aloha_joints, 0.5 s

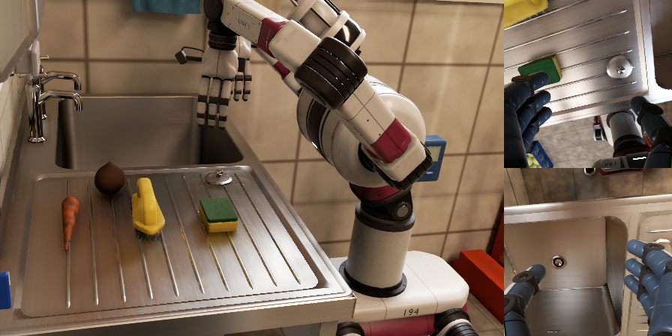R joints 159 48 94 120 -48 -105 -12, 442 -189 1072, 0 -1 -100, 0 100 -1, 91, tips 0 -59 145, 23 50 147, 0 50 147, -23 50 147. L joints 160 22 84 93 -53 -99 140, 544 64 1092, 4 3 -100, -35 -93 -4, 92, tips 0 59 146, 23 -51 147, 0 -51 147, -23 -51 147. Torso joints 66. Camera 832 1252 1512, -28 -87 -41, -96 27 8
[2.800, 0.392, 1.458, 1.625, -0.923, -1.725, 2.445, 0.73, 0.000, 0.059, 0.146, 0.023, -0.051, 0.147, 0.000, -0.051, 0.147, -0.023, -0.051, 0.147, 2.769, 0.841, 1.634, 2.088, -0.842, -1.831, -0.210, 0.72, 0.000, -0.059, 0.145, 0.023, 0.050, 0.147, 0.000, 0.050, 0.147, -0.023, 0.050, 0.147, 0.066]

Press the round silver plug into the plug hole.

[2.675, 0.379, 1.439, 1.445, -1.127, -1.727, 1.888, 0.48, 0.000, 0.043, 0.145, 0.023, -0.035, 0.147, 0.000, -0.035, 0.147, -0.023, -0.035, 0.147, 2.691, 0.498, 1.580, 1.898, -0.942, -1.672, -0.132, 0.44, 0.000, -0.043, 0.145, 0.023, 0.028, 0.147, 0.000, 0.028, 0.147, -0.023, 0.028, 0.147, 0.065]
